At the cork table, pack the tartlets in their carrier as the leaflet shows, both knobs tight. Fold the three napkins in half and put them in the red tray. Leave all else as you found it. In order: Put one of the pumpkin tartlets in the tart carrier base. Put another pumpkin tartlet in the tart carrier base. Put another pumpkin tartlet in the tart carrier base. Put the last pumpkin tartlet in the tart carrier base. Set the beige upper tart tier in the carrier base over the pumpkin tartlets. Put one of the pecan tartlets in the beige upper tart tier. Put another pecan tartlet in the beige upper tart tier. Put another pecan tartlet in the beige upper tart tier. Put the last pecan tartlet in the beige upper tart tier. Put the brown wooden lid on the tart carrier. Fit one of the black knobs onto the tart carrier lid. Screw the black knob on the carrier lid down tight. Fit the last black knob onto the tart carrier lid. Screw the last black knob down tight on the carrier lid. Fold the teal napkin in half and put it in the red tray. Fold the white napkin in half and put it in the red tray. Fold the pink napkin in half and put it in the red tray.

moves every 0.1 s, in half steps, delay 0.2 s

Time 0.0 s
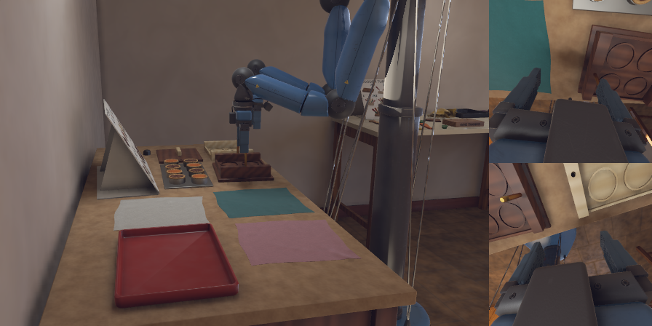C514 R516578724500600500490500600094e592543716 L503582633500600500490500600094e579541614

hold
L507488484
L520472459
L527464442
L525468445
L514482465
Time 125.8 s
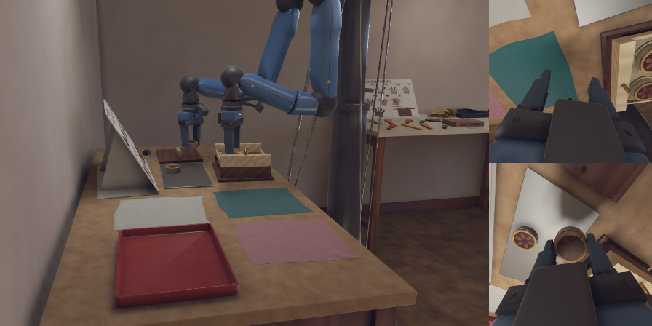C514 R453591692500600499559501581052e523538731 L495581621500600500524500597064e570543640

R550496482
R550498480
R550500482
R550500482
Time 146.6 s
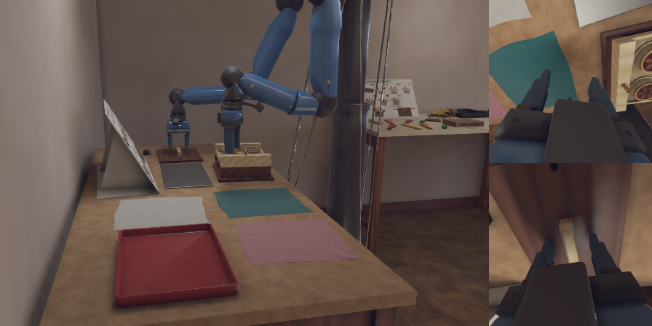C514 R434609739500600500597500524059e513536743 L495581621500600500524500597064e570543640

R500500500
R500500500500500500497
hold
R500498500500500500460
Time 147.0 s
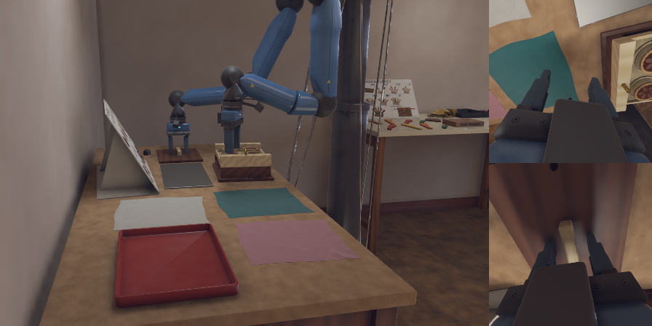C514 R434611739500600500597500524053e512535743 L495581621500600500524500597064e570543640

R500498500500500500460
R500500500500500500464
hold
hold
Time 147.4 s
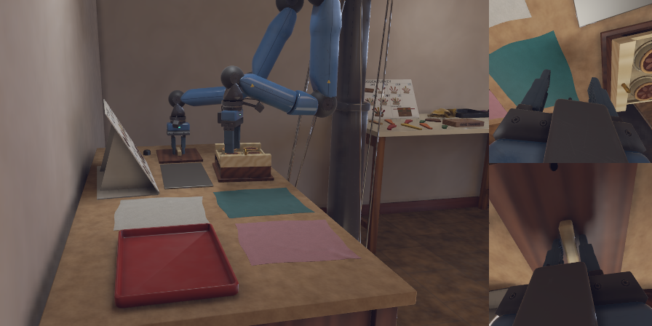C514 R434611739500600500597500523022e512535743 L495581621500600500524500597064e570543640

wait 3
R500492500
R500484500
R500472500
R502462500
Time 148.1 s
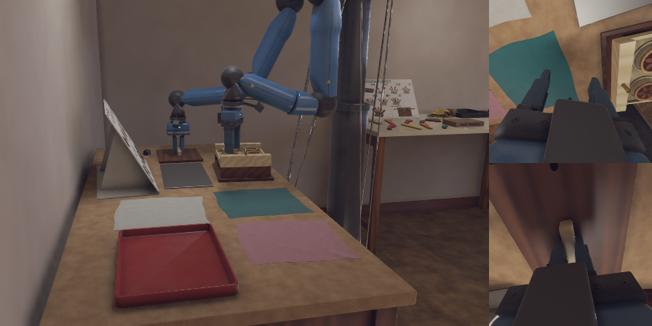C514 R434610739500600500597500523018e512535743 L495581621500600500524500597064e570543640

R500450500
R502444498
R508438492
R516436484
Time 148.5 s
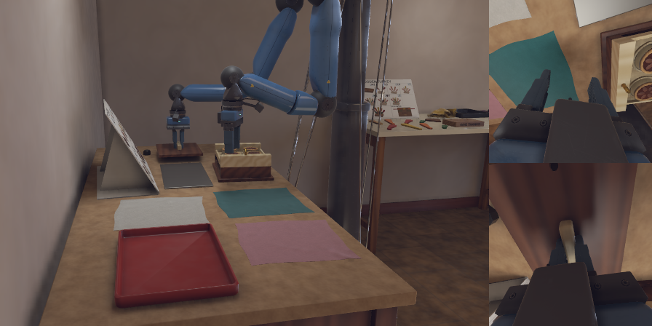C514 R434603739500600500597500523018e513536743 L495581621500600500524500597064e570543640

R530442472
R546450462500502500500
R552456454
R554462450500502500500
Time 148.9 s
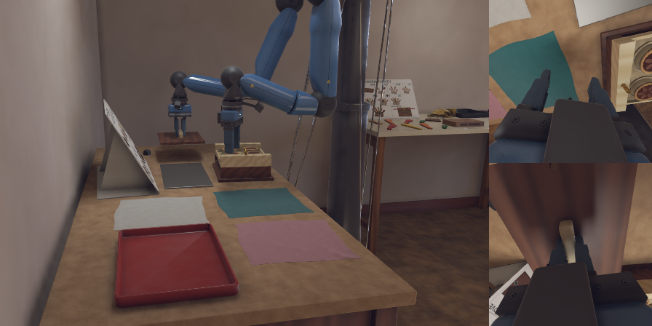C514 R438590735500600500597500523018e517537742 L495581621500600500524500597064e570543640

R556468448
R558474448500502498500
R558482448
R558488446500502500500
